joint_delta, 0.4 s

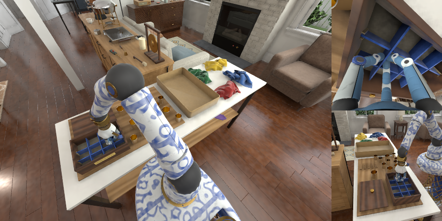R joints -10 36 15 110 -8 32 -62, 476 185 55, 3 9 -100, 0 100 9, 3, tips 0 -14 145, 6 3 147, -8 3 146. Torso joints 536. Base. Camera 4 109 756, 53 -35 -77, -55 -83 0

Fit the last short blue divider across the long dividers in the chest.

R506482506501504517497519t500490500i510506499m491506500 B500500500
